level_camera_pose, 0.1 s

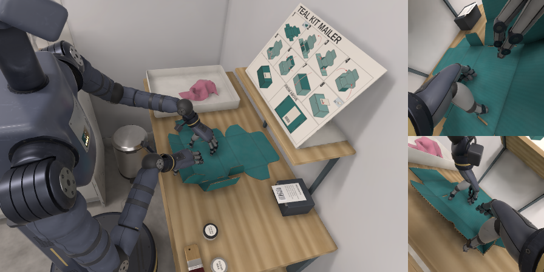R 2 856 634, 21 95 22, 76 -31 58, 96, tips 15 -9 124, 21 102 125, 4 103 126, -12 103 122, -28 101 104. L 71 904 760, -1 100 -6, -94 1 34, 81, tips 15 4 124, 21 -94 125, 5 -90 123, -12 -95 122, -28 -96 107. Base. Camera 920, 6 73 68, 100 -9 0
R501714409521595522576469558096t500500500i500500500m500500500r500500500l500500500 L518726440499600494406501534081t500500500i500500500m500500500r500500500l500500500 B500500500

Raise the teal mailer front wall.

R501714409521595522576470558096t500499500 L516732441496600494406498535081t500495501m499491504l500499500
